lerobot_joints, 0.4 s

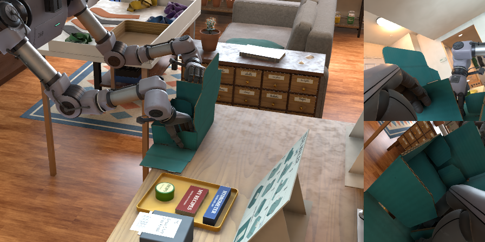R joints 32 -8 80 29 -90 -87, 618 -108 859, 36 0 -93, 2 100 1, 0, tips 15 38 123, 21 50 125, 5 50 124, -11 50 121, -29 49 109. L joints 23 18 86 98 -74 -51, 568 148 949, 8 -77 -63, -45 53 -72, 32, tips 14 -24 125, 23 -72 126, 5 -70 125, -13 -70 122, -33 -71 109. Torso joints 440. Base. Camera 1059 -1665 1781, -24 85 -46, 96 29 2
{"right_j1.pos": 32.2, "right_j2.pos": -8.0, "right_j3.pos": 80.0, "right_j4.pos": 29.2, "right_j5.pos": -89.8, "right_j6.pos": -87.2, "right_grip.pos": 0, "right_thumb_x.pos": 14.6, "right_thumb_y.pos": 38.0, "right_thumb_z.pos": 123.4, "right_index_x.pos": 20.7, "right_index_y.pos": 49.8, "right_index_z.pos": 124.5, "right_middle_x.pos": 5.0, "right_middle_y.pos": 50.1, "right_middle_z.pos": 124.1, "right_ring_x.pos": -11.0, "right_ring_y.pos": 49.8, "right_ring_z.pos": 121.3, "right_little_x.pos": -28.6, "right_little_y.pos": 49.3, "right_little_z.pos": 108.9, "left_j1.pos": 23.1, "left_j2.pos": 18.4, "left_j3.pos": 86.0, "left_j4.pos": 97.8, "left_j5.pos": -74.1, "left_j6.pos": -50.7, "left_grip.pos": 33, "left_thumb_x.pos": 14.5, "left_thumb_y.pos": -23.9, "left_thumb_z.pos": 124.6, "left_index_x.pos": 22.7, "left_index_y.pos": -72.3, "left_index_z.pos": 125.9, "left_middle_x.pos": 5.0, "left_middle_y.pos": -69.7, "left_middle_z.pos": 125.2, "left_ring_x.pos": -12.9, "left_ring_y.pos": -70.4, "left_ring_z.pos": 121.6, "left_little_x.pos": -33.1, "left_little_y.pos": -71.0, "left_little_z.pos": 109.5, "t1.pos": 440.3, "forward.pos": 0.0, "left.pos": 0.0, "turn_left.pos": 0.0}

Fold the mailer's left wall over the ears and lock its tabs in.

{"right_j1.pos": 31.8, "right_j2.pos": -7.6, "right_j3.pos": 78.4, "right_j4.pos": 29.2, "right_j5.pos": -88.8, "right_j6.pos": -87.8, "right_grip.pos": 0, "right_thumb_x.pos": 18.8, "right_thumb_y.pos": 65.4, "right_thumb_z.pos": 110.3, "right_index_x.pos": 19.7, "right_index_y.pos": 35.7, "right_index_z.pos": 117.7, "right_middle_x.pos": 5.0, "right_middle_y.pos": 44.5, "right_middle_z.pos": 120.6, "right_ring_x.pos": -11.0, "right_ring_y.pos": 46.2, "right_ring_z.pos": 119.5, "right_little_x.pos": -28.6, "right_little_y.pos": 47.8, "right_little_z.pos": 108.4, "left_j1.pos": 32.3, "left_j2.pos": 14.5, "left_j3.pos": 73.8, "left_j4.pos": 96.8, "left_j5.pos": -86.7, "left_j6.pos": -73.1, "left_grip.pos": 33, "left_thumb_x.pos": 14.6, "left_thumb_y.pos": -23.7, "left_thumb_z.pos": 124.6, "left_index_x.pos": 22.7, "left_index_y.pos": -71.8, "left_index_z.pos": 125.3, "left_middle_x.pos": 5.0, "left_middle_y.pos": -69.7, "left_middle_z.pos": 125.3, "left_ring_x.pos": -13.2, "left_ring_y.pos": -69.8, "left_ring_z.pos": 121.6, "left_little_x.pos": -33.0, "left_little_y.pos": -71.3, "left_little_z.pos": 109.5, "t1.pos": 439.4, "forward.pos": -0.1, "left.pos": 0.0, "turn_left.pos": 0.0}
